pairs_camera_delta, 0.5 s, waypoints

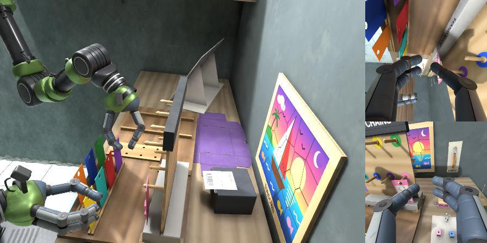R -172 157 523, 98 10 18, 10 51 -85, 22, tips 0 -20 145, 12 19 147, -12 19 146. L -152 60 730, 7 100 1, 100 -7 5, 15, tips 0 16 145, 12 -15 147, -12 -15 147. Base. Camera 614, 9 -86 -50

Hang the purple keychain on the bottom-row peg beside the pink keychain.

R: position x=+0 y=+0 z=+0 grip=-1 thumb thumb_x=+0 thumb_y=+0 thumb_z=+0 index index_x=+0 index_y=+0 index_z=+0 middle middle_x=+0 middle_y=+0 middle_z=+0 | L: position x=-42 y=-33 z=+106 rotation rx=-0.9 ry=+7.2 rz=+10.3 thumb thumb_x=+0 thumb_y=-1 thumb_z=+0 index index_x=+0 index_y=+0 index_z=+0 middle middle_x=+0 middle_y=+0 middle_z=+0 | base forward=+0 left=+0 turn_left=+0.0
